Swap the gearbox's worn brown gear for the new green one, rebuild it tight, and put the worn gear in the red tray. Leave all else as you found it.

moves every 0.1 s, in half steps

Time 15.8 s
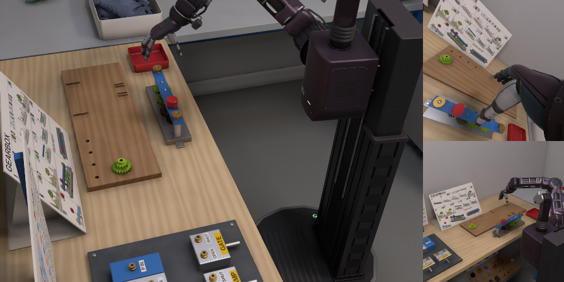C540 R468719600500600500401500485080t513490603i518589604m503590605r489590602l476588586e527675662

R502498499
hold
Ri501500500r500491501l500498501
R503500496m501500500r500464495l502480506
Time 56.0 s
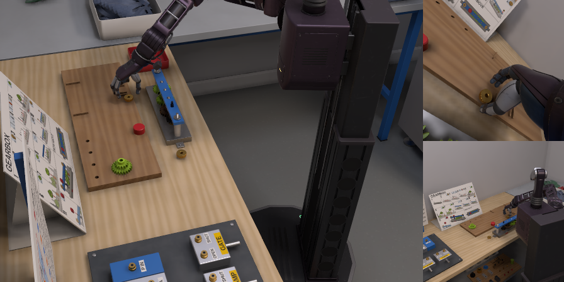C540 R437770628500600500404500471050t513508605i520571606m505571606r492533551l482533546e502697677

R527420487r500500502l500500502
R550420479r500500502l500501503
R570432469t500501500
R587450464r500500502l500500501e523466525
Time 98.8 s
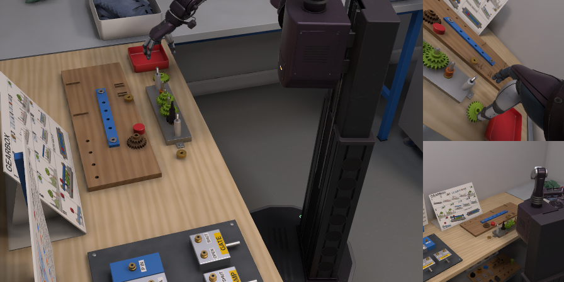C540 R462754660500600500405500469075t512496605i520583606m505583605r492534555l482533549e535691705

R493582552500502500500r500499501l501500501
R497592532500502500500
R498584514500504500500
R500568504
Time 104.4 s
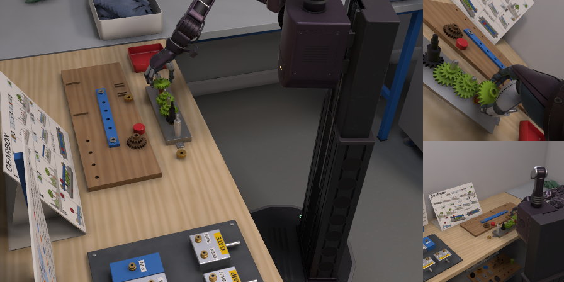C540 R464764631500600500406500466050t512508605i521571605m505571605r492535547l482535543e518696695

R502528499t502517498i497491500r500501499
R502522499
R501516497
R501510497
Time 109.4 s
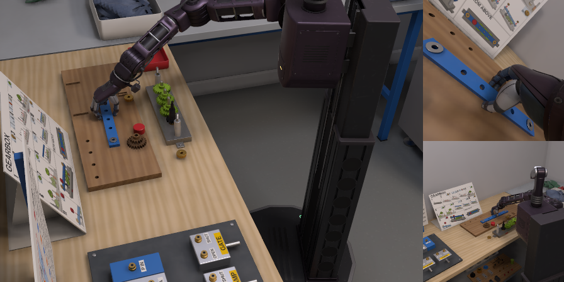C540 R422777605500600500404500472033t513515605i520562606m505560606r492534555l482533550e492708652

R501500497t500506500i500493500
R501498497t500503500i500492500
R504494498t500500499i500494499
R504488498t500507498i499495498m500496499
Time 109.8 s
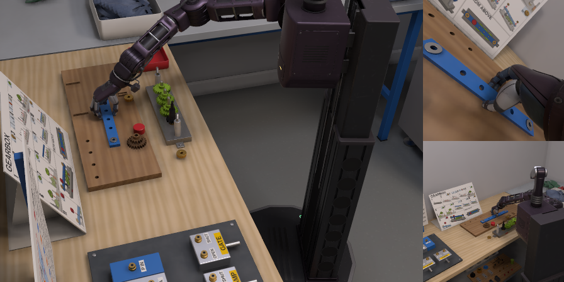C540 R421777605500600500404500472030t513516605i521557606m506561606r492534555l482533550e492708652

R508470498t501514497i499493498m499494498r500500498l500500498
R515452499t501520496i499492498m499492498l501500498e499460521
R538436506t501513497r500500498e505446544
R563426512t501508498i499495499m500495499r500500498l501500498e515444564
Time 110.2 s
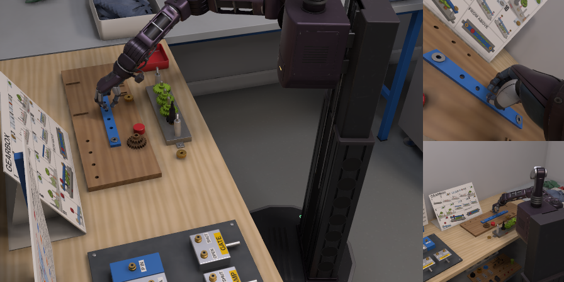C540 R426766606500600501404500472005t514533601i520549604m505552603r492534553l483533548e492701657

R580430515t499494503i500499501m501499502r500500502l500500502
R561456511t499494503i500499501m501499502
Rt499496503i501499501m500498502
Rt500502501i500496500m500495500
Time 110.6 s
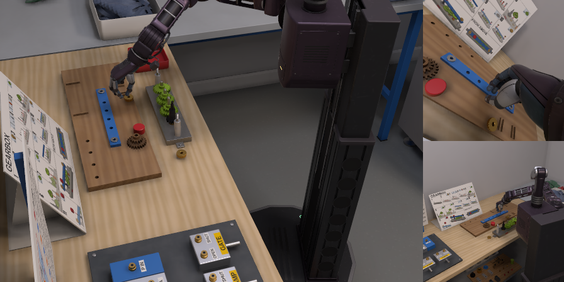C540 R436759608499600500404499473008t513528604i520548605m505550606r492534555l482533550e496694667

Rt500504501m500495500
Rt500505500i500495500m500494500
Rt500505500i500496500m500495500
R498500496t500493500i500507501m500509500
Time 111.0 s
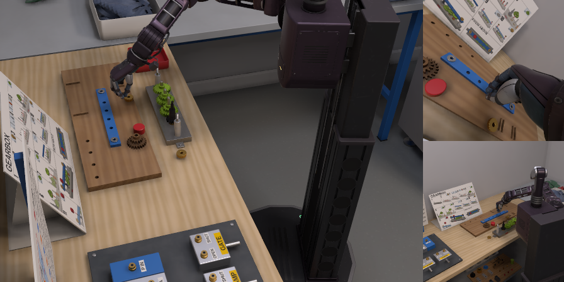C540 R436759608500600500404500472000t513533605i520543605m505544606r492534555l482533550e496694667

R481506493t500478500i501523500m500523500
R464518490t500476500i501525500m500525500
R449540486498500501500i500519499
R445556486
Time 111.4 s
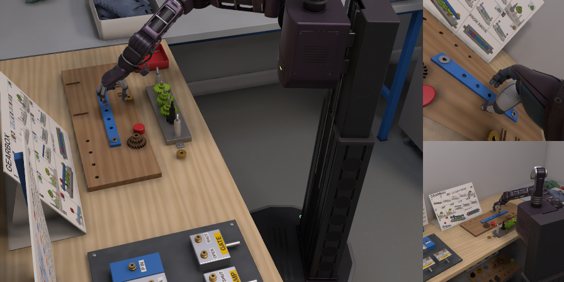C540 R427765606500600500404500472045t513510605i520568605m506569606r492534555l482533550e494697661

R455558488
R472546491
R489524494
hold
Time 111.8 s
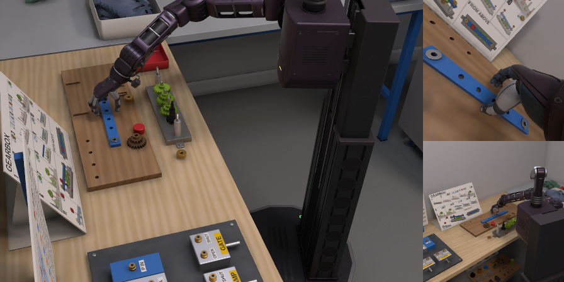C540 R422773605500600500404500472049t513509605i520570605m506570606r492534555l482533550e492704653

R502498499
hold
hold
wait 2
R504514498t500505500i500495501m500495500
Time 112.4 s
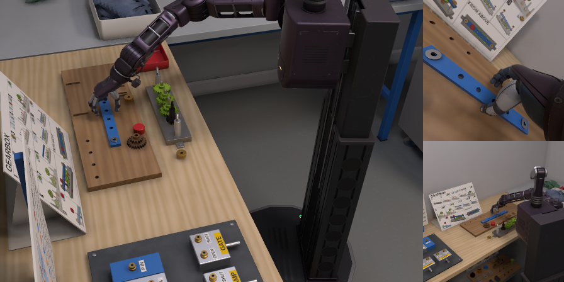C540 R422773605500600500404500472048t513509605i520570605m506570606r492534555l482533550e492704653

R504526498502498499500i500495501
R504526498t500505500i500495500m500494500
R502514499t500504500i500494500m500494500
Rt500504500i500493500m500494500
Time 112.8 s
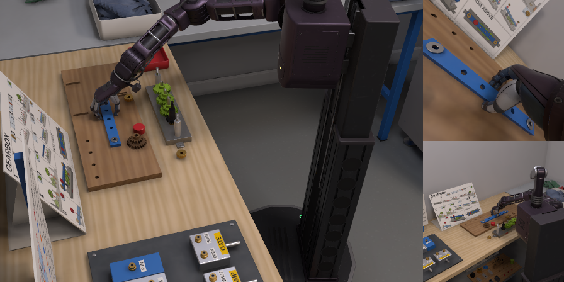C540 R422777605500600500404500472036t513514605i520563606m506563606r492534555l482533550e492707652

Rt500504500i500494500m500494500
Rt500505500i500493500m500494500
Rt500505499i500492499m500499499
Rt500501499i500496499m500498499
Rt500507499i499495499m500496499l500500499
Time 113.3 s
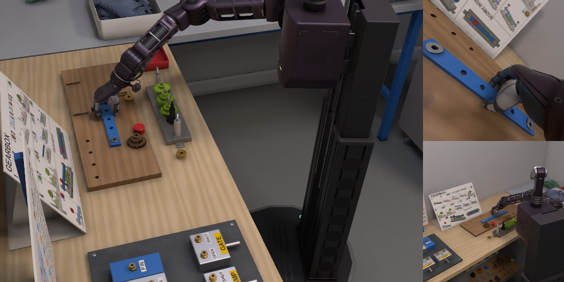C540 R422777605500600500404500472029t513518604i520559606m506559605r492534555l482533550e492707652

Rt500513497i499493498m499493498r500500498l500500498
R502502499t501517496i498490497m499492497
R502500499r500500498l501500498
R502496499r500500498l501500498
R502492499i499491498r500500498
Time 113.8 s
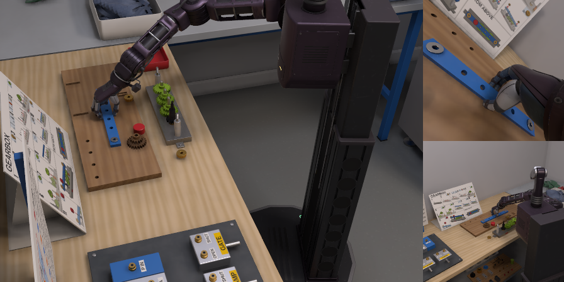C540 R422777605500600500404500472027t513518604i520558605m505558605r492534552l483533547e492707652

R502486499r500500498l500500498
R503468496
R507446497m500493498r500500498l500500498
R525422501
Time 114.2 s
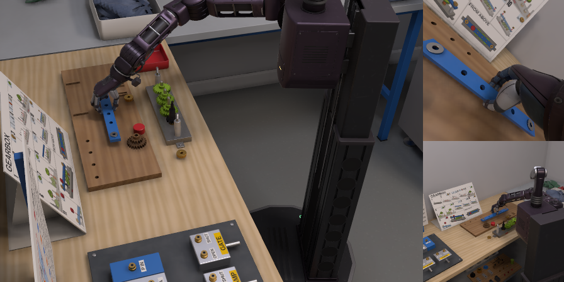C540 R423770605500600500404500472027t513518604i520558605m505558605r492534550l482533545e492704654

R548410508
R578420514r500501498l500501499
R600440519
R614458521
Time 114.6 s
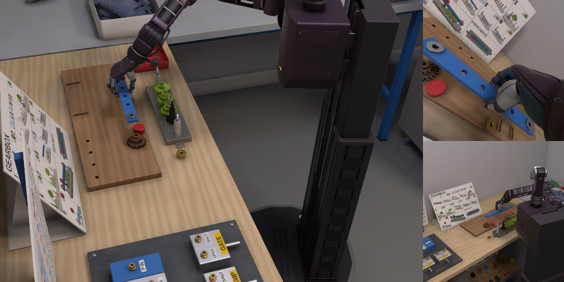C540 R439756609499600500404499472027t513518604i520558605m505558605r492535548l482534544e496693668

R617470522
R618476522r499501499l500501499
R616482521
R599496518e534496544
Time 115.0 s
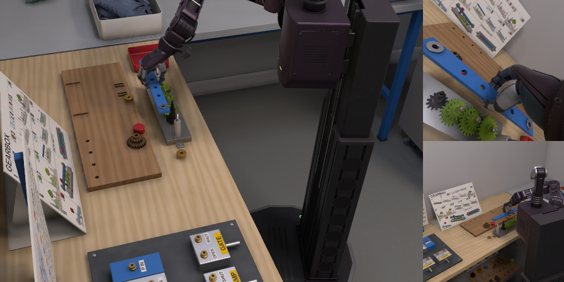C540 R462751613499600500404499472027t513518604i520558605m505558605r491535548l482535543e505690681

R574508512e523502531
R540510505e513502518
hold
R504502498
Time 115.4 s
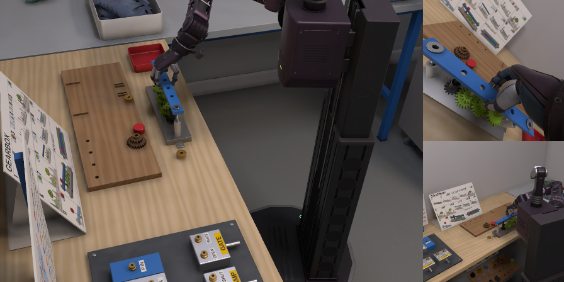C540 R469753615500600500404500472027t513518604i520558605m505558605r491536547l482535543e508690685

hold
R504498498500498500500
hold
hold
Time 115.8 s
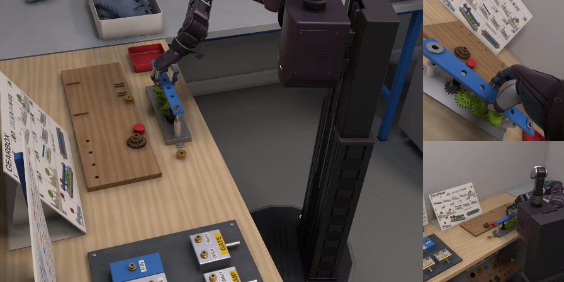C540 R469753615500600500404500471027t513518604i520558605m505558605r491536547l482535543e508690685

R501500497
R500504496
R500506496
R501506497
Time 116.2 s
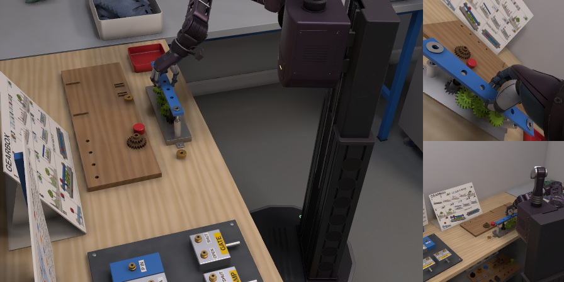C540 R469755615500600500404500471027t513518604i520558605m505558605r491536547l482535543e507691685

R502508499
R504510498
R504510498
R501510497
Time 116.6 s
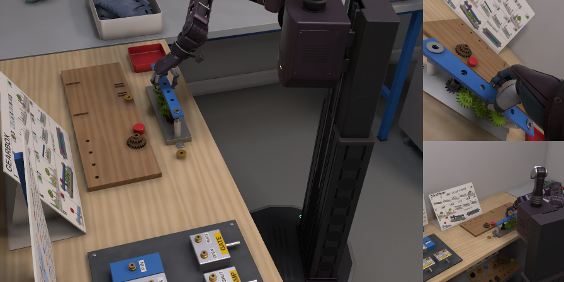C540 R469757615500600500404500471027t513518604i520558605m505558605r491536547l482535543e507693685

R501510497
R501510497
R504510498
R504510498
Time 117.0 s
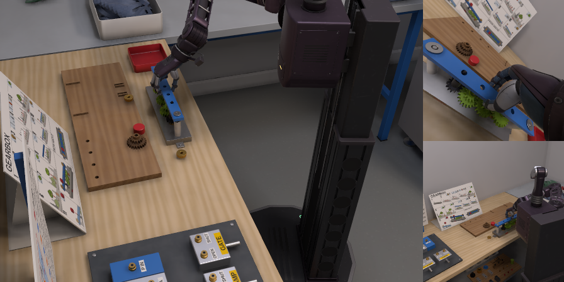C540 R469760615500600500404500471027t513518604i520558605m505558605r491536547l482535543e507694684

R502508499
R501508497
R501510497
R503508496
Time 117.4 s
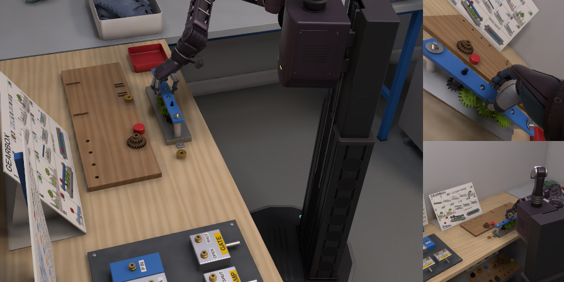C540 R469762615500600500404500471027t513518604i520558605m505558605r491536547l482535543e507696684

R502506499
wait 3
Rt500508499i499495499m500496499
Rt500501500i500500501m500499500
Rt500498500i500502500m500502500
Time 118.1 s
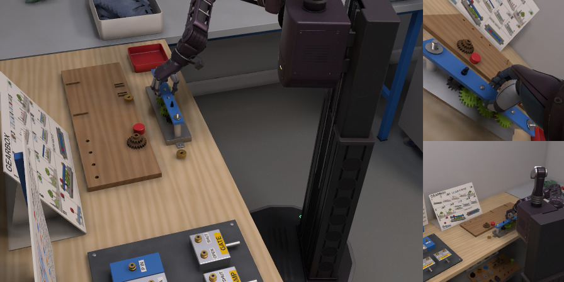C540 R469762615500600500404500471029t513517605i520559606m505559605r491536547l482535543e507696684

R503494496t500496500i500504500m500504500
R503484496t500491500i500511499m500510500r500500501l500500501
R497474499m500509500r500499504l500499503
R476470509t500495500i500506500r500499503
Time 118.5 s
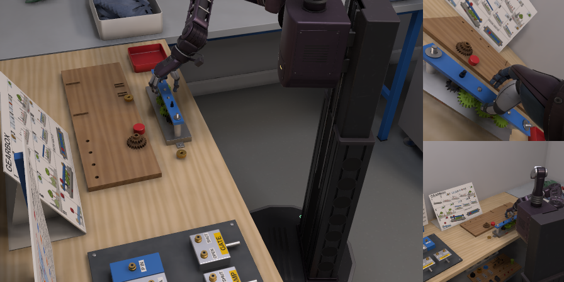C540 R468759615500600500404500471046t513509605i520569605m505568605r491535550l482534545e507695684

R449468519t500499500r500499505l501499504
R426474530r500499504l500500503
R412484535r500499504
R409502536r500500502
